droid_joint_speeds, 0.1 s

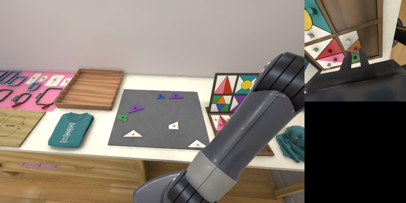R joints 65 41 92 6 53 -143, 255 -372 44, 4 13 -99, -96 28 0, 25. Torso joints 464. Base. Camera 17 129 690, 66 -19 -73, -28 -96 0

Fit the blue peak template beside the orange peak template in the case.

[-0.36, -0.14, 0.02, -0.01, 0.07, 0.33, 0.77, 0.000, 0.000, 0.000, 0.00]
